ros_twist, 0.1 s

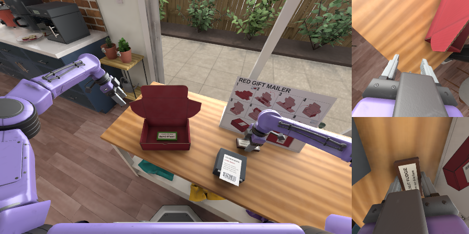R 458 -380 24, 0 0 -100, 98 -20 0, 53. L 650 288 170, 0 -38 -92, -97 -21 8, 60. Base. Head 0 50. Camera 128 0 645, 64 0 -77, 0 -100 0

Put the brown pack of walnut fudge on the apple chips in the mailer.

right_twist: {linear: {x: 0.013, y: 0.084, z: 0.231}, angular: {x: 0.01, y: 0.00, z: 0.12}}
right_gripper: {position: 0.050}
left_twist: {linear: {x: 0.000, y: 0.000, z: 0.000}, angular: {x: 0.00, y: 0.00, z: 0.00}}
left_gripper: {position: 0.060}
cmd_vel: {linear: {x: 0.000, y: 0.000}, angular: {z: 0.00}}
head: {pan: 0.00, tilt: 0.00}
